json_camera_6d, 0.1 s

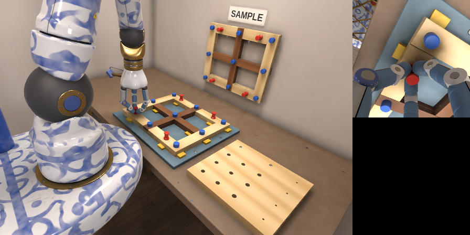R -146 -29 760, -7 86 51, 76 -28 59, 6, tips 0 -9 146, 9 5 146, -13 7 146. Base. Camera 1276, 6 -86 -51
{"arm": {"position": [-0.146, -0.029, 0.760], "rotation": [-0.648, -0.425, 0.632, 0.758, -0.285, 0.586], "gripper": 0.006, "thumb": [0.000, -0.009, 0.146], "index": [0.009, 0.005, 0.146], "middle": [-0.013, 0.007, 0.146]}, "base": [0.000, 0.000, 0.000]}

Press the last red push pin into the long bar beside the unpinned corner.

{"arm": {"position": [-0.146, -0.027, 0.761], "rotation": [-0.648, -0.424, 0.632, 0.758, -0.284, 0.587], "gripper": 0.000, "thumb": [-0.001, 0.004, 0.139], "index": [-0.007, -0.003, 0.136], "middle": [0.005, -0.003, 0.135]}, "base": [0.000, 0.000, 0.000]}
